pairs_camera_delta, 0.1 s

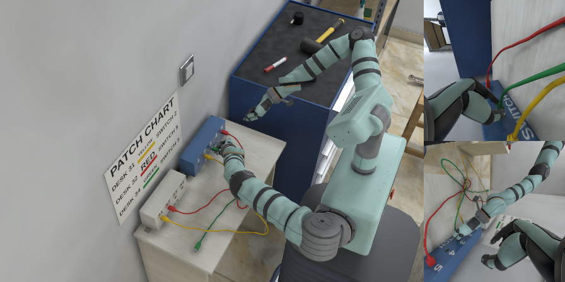R 138 -99 1772, -66 21 73, -44 67 -59, 16, tips 12 20 104, 13 59 105, 5 37 62. L 24 34 1893, -63 19 76, -46 70 -55, 4, tips 15 -27 104, 15 -49 105, 5 -38 52. Camera 2310, -1 -65 -76

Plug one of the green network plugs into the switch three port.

R: position x=-1 y=+0 z=+0 rotation rx=+0.0 ry=+0.0 rz=+0.0 grip=+1 thumb thumb_x=+0 thumb_y=-1 thumb_z=+0 index index_x=+0 index_y=+0 index_z=+0 middle middle_x=+0 middle_y=+0 middle_z=+0 | L: position x=-4 y=-1 z=+1 rotation rx=+0.1 ry=-0.2 rz=+0.0 grip=-4 thumb thumb_x=+3 thumb_y=-34 thumb_z=-19 index index_x=+5 index_y=+31 index_z=-19 middle middle_x=+0 middle_y=+0 middle_z=+0
